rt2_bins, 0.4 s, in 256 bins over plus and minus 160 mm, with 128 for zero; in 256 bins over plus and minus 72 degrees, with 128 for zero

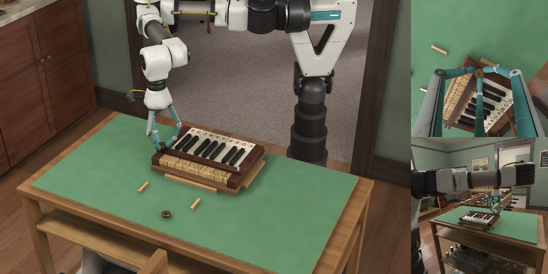R 358 -556 88, 0 0 -100, -84 54 0, 20, tips 0 -17 199, 15 7 199, -14 9 198. Base. Camera 1845 -456 1072, -84 2 -54, 4 100 -3

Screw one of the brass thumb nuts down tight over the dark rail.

0 128 128 129 128 128 47 249 128 129 128 127 128 128 128 127 128 128 128 128
